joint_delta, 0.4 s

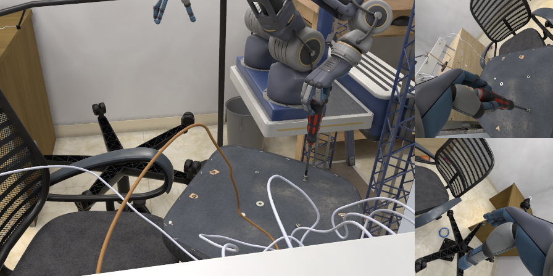R joints -18 -14 11 132 -28 32 50, 521 7 952, 0 0 -100, 100 0 0, 81, tips 13 -10 103, 18 89 104, 3 90 105, -11 90 102. L joints 20 40 -103 141 -105 -89 39, 263 427 858, 4 3 -100, -93 -37 -5, 20, tips 13 -20 104, 19 -52 105, 4 -55 105, -8 -37 47. Torso joints 359. Camera 651 1224 1289, -16 -84 -51, -98 18 1

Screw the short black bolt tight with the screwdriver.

R501501500502498497502500 L606466661382337439287485t496479493i500503499m501516492r500500500 T501
